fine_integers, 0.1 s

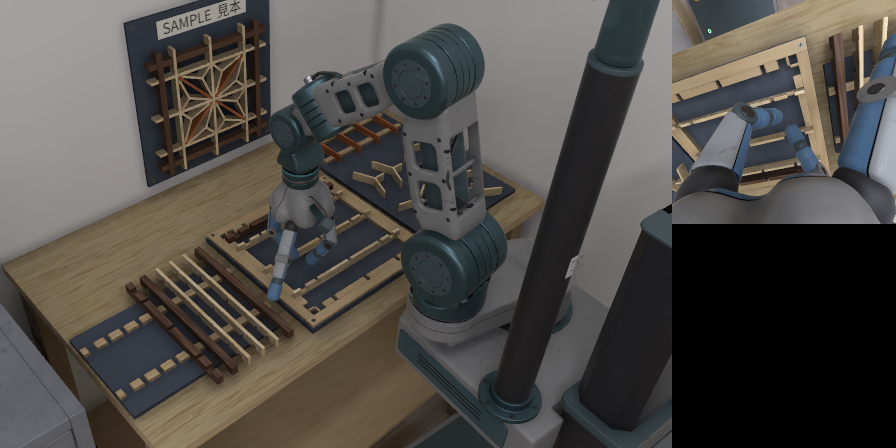R 373 216 881, -3 -2 -100, 83 56 -4, 13, tips 0 -16 157, 129 0 133, 0 16 157, -129 0 133. Base. Camera -408 785 1759, 59 -49 -64, -60 -80 5
37303,21634,88149,-14653,-27549,471,1271,0,-1591,15748,12886,0,13320,0,1580,15712,-12890,0,13317,0,0,0

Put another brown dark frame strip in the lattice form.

38042,27115,88138,-11354,-29017,903,1320,0,-1657,15751,12841,0,13274,0,1590,15710,-12842,0,13274,3,0,-2
